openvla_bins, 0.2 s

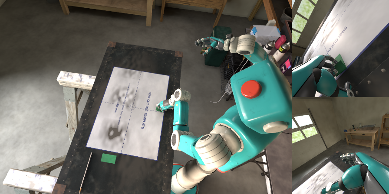R 222 -199 781, -89 42 19, -24 -77 59, 63, tips 10 -8 81, 14 69 82, 3 70 83, -8 70 80, -19 69 68. L 102 61 1018, 10 53 84, 99 2 -13, 27, tips 10 -5 72, 10 -57 71, 4 -29 49, -7 -26 42, -14 -26 39. Camera 2035, 4 -52 -85

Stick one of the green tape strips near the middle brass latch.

128 128 128 128 128 128 255 128 128 128 128 128 128 128 128 128 128 128 128 128 128 128 131 128 127 128 128 128 148 128 130 129 128 124 129 128 128 128 128 128 128 128 128 128
